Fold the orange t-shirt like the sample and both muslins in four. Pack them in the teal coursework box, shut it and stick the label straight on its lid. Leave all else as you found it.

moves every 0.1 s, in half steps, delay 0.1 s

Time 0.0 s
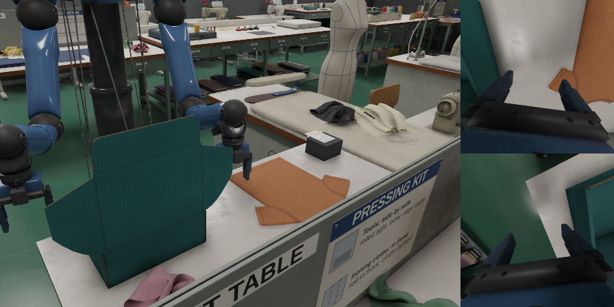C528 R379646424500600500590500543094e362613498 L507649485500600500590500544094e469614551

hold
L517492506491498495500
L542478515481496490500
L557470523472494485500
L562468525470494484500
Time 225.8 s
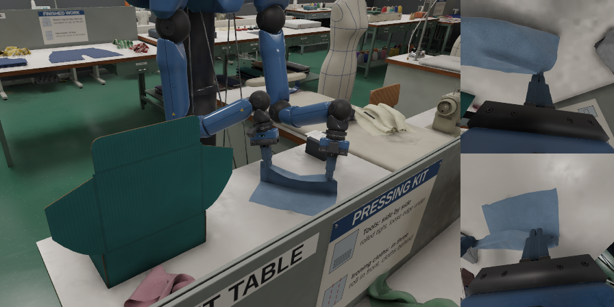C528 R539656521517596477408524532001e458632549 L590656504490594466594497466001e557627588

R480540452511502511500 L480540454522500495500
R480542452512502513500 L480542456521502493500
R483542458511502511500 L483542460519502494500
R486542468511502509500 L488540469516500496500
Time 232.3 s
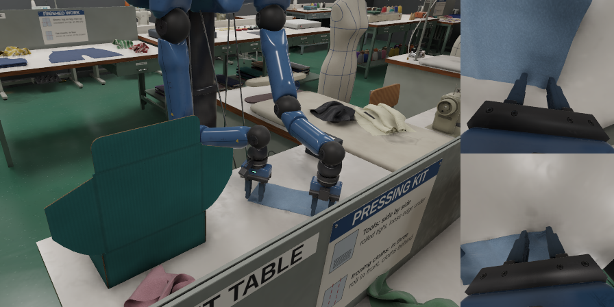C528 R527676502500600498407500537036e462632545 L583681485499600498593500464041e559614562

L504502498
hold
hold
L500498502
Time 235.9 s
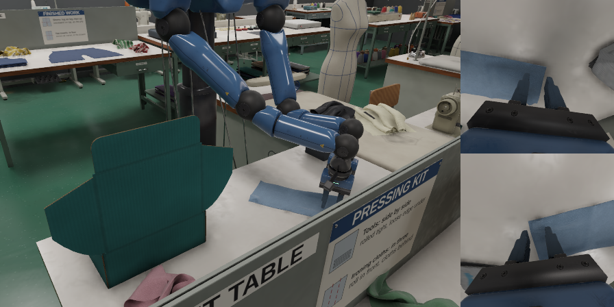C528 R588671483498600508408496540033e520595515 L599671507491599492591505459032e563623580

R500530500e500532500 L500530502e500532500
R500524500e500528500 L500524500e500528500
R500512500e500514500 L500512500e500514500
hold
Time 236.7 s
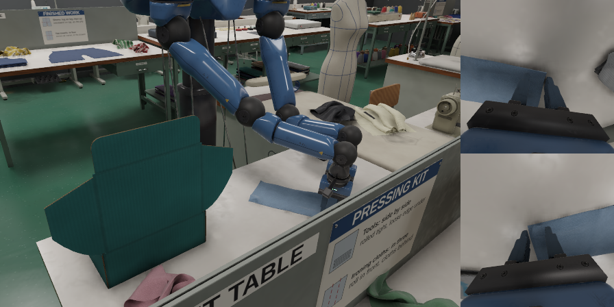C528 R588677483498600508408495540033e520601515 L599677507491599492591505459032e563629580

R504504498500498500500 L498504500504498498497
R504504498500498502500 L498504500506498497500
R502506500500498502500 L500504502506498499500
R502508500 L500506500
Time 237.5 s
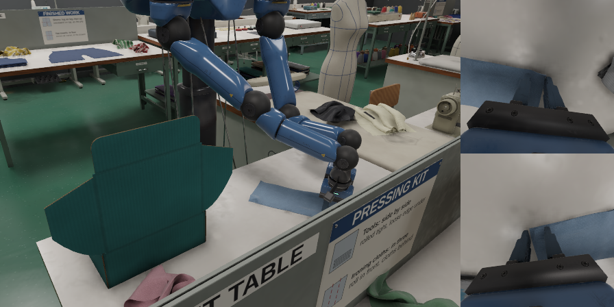C528 R589681483497600508408495539030e524595513 L599680507492600496592506461029e563628578

R498504500500500500497 L498504500500500500497
L498504500
R496504500500500502493 L498504502500500502493
L496504502
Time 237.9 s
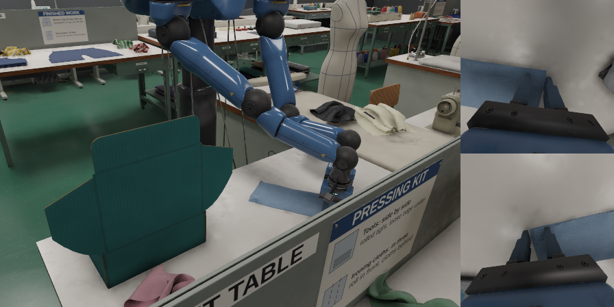C528 R589681483498600507408495539030e525594513 L599681507492600496592505461029e563628578

R494504503500500502490 L494504503502500502490
R492504503502500504500 L494504503
R492504503502500504496 L494504503502500502497
R492504503 L494504503500500504500
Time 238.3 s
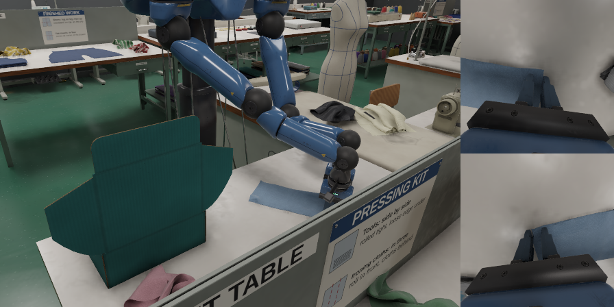C528 R589681483496600508408493538016e525593513 L598681508492600497592506461016e563628578

R493504505502500504496 L494504503500500504497
R491504505 L494504503502500504500
R491502505502500504497 L494504503503502506497
R490502503503500506500 L492504503
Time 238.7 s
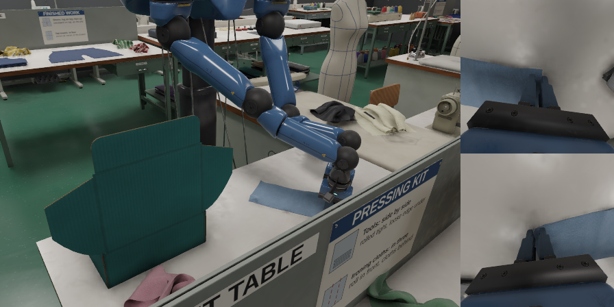C528 R588681483495599509408492538011e525593513 L597681508489599498592509461010e563628578

R490502503503500506494 L494504503502500504495
R492502503502500504495e511476495 L494504503502500504495
R494504503e509480495 L494504503500500504500
R494506503500500502500e500506502
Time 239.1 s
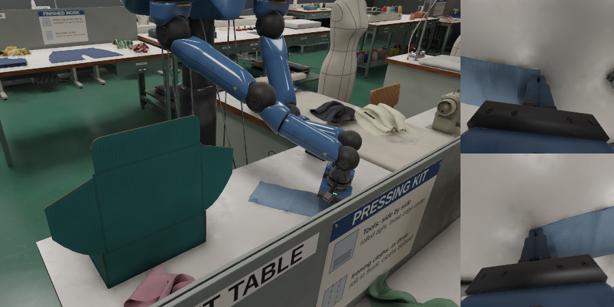C528 R587680484492599510408489538002e528587511 L596681508487599499591512460004e563628578

Re487530508
L498502502500500500490
R498504502500500500495
hold
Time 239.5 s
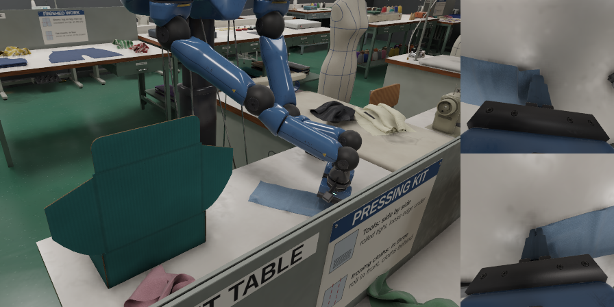C528 R586680484492599510408488538002e527590512 L596681509486599499591512460000e563628578

R498502500
R500498500500500498500 L498494500498500498500
R498490502499500494500 L496488500497498494500
R496482502497500490500 L496482500495498491500
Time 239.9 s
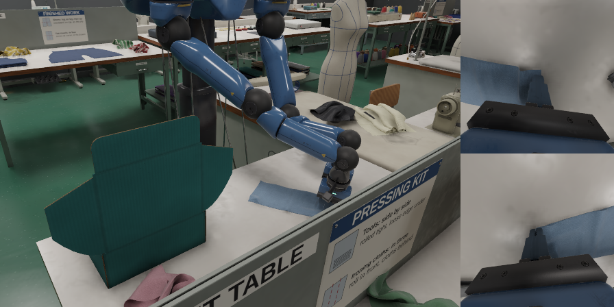C528 R586680484493599510408489538001e525593513 L596680509488599498591511460000e563628579

R494476503497500488500 L494478503493500489500
R494476503497502488500 L494476503493500491500
R496486502497500492500
L500498500500500498500
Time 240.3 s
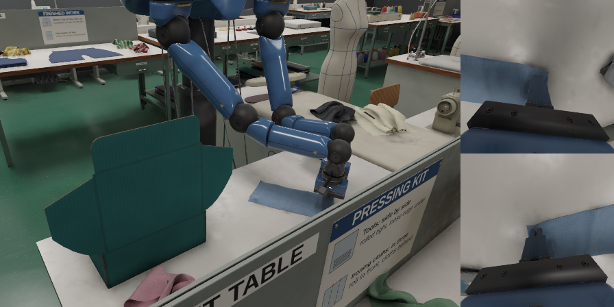C528 R585676485501600507408498539001e516608517 L594675509495600493592502461000e560630582

R502500500500500500500
L502500500
R500500500
hold
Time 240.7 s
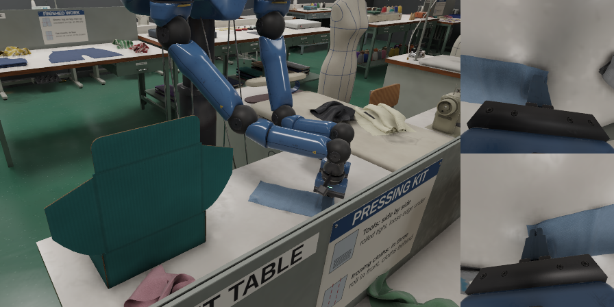C528 R585676484501600507408498539001e515609518 L595676509495600493592502461000e560630582

hold
R500504500 L500506500500500498510
R502512500498500498500 L500512498500500498514
R504514498496500497500 L500514498
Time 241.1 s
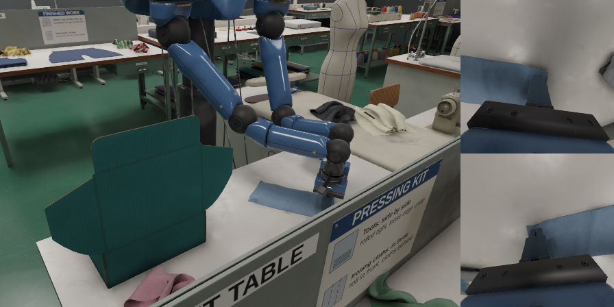C528 R585676484501600507408498539001e515609518 L595677509496600493592501461000e559630582

R502514500 L500512498502500498500
R502512500498500498500 L500512498
R502510500 L500510500
R502508500 L500508500
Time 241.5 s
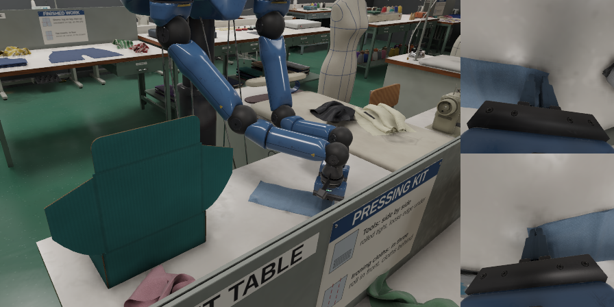C528 R586679484503600505408500539001e514609518 L595679509497600494592501461014e559630582

R502506500500500500510 L500508500
R504504498
R507502495500500500513 L502500500
R507502495 L504500500
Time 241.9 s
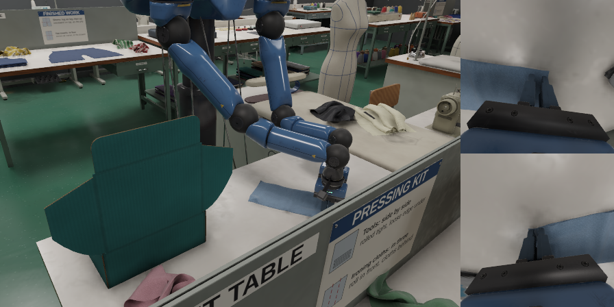C528 R587681484502600505408500539014e515608518 L595681509497600494592501461014e559630582

R504500498500500500503 L504500498
R502500500 L504500498
R504500500500500500503
R504500498 L502500500
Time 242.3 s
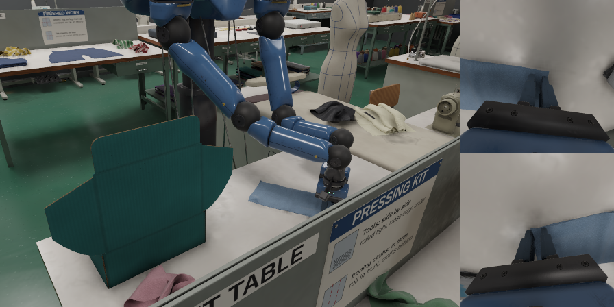C528 R588681483502600505408500539021e517606517 L596681508497600494592500461014e560630582

R504500498 L504500500
L504500498
R502500500 L504500498
R502500500 L502498500
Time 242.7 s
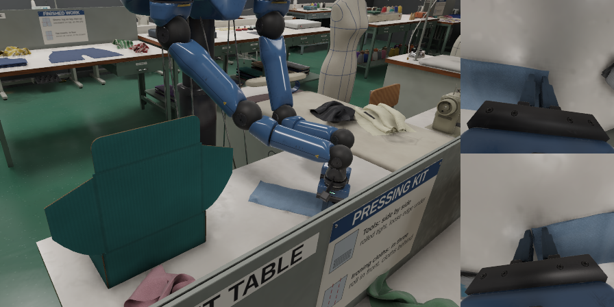C528 R588681483502600505408500539021e518604516 L596681508497600494592500461014e560630581

R502498500500500500503 L500496500
R502496500 L500496500
R502496500 L500494500
R506496497500500498497 L500494500498498500500
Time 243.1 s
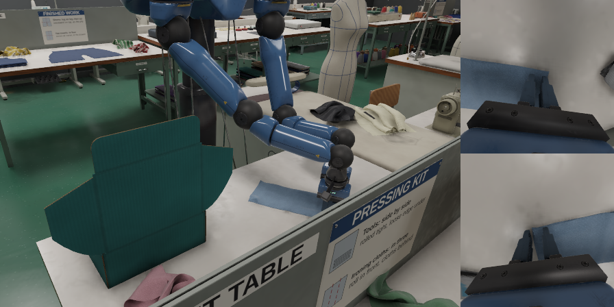C528 R589680483502600505408500539024e519604516 L597680508497600494592501461014e560630581

R511498495498500496496 L500494500
R513498492497500494500
R513500494 L500496500
R513500494498502496500 L500494500
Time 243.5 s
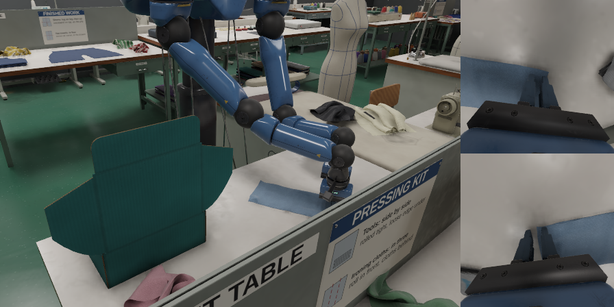C528 R591680482505600504408503539020e519603516 L597679508497600493592500461014e560630581

R513498494497502494496 L500494500498500500500
R513498494 L500496500
R511494495500500496508 L498492502498500500510
R500472500502500500500 L495476505498500502500
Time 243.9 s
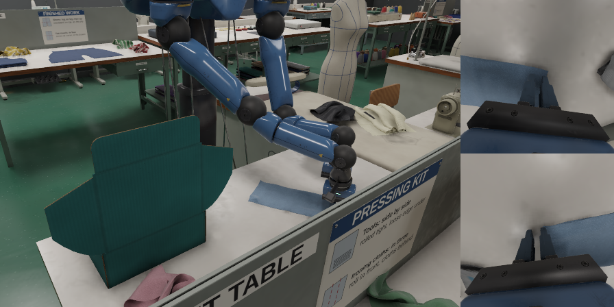C528 R594680480508600502408506539016e521600515 L597678508497600492592500461014e560630581

R489452505504500503500 L489466505496500502500
R491462505504498503500 L490474503
hold
R498500500
